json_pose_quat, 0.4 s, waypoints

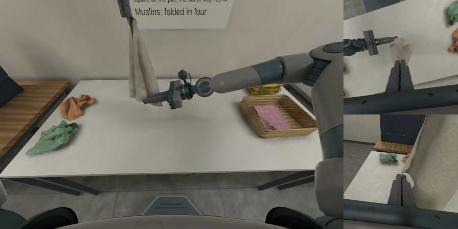R 531 115 217, 8 94 -33, 100 -8 1, 2. L 587 134 513, 0 0 -100, 10 99 0, 2. Base. Head 0 49. Camera 134 0 575, 66 0 -75, 0 -100 0
{"right": {"position": [0.531, 0.115, 0.217], "rotation": [0.390, -0.599, -0.553, -0.427], "gripper": 0.002}, "left": {"position": [0.587, 0.134, 0.513], "rotation": [0.000, 0.051, 0.999, -0.001], "gripper": 0.002}, "base": [0.000, 0.000, 0.000], "head": [-0.001, 0.850]}

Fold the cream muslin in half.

{"right": {"position": [0.523, 0.081, 0.237], "rotation": [0.366, -0.612, -0.590, -0.379], "gripper": 0.000}, "left": {"position": [0.578, 0.139, 0.512], "rotation": [-0.002, 0.095, 0.995, -0.006], "gripper": 0.000}, "head": [-0.001, 0.848]}
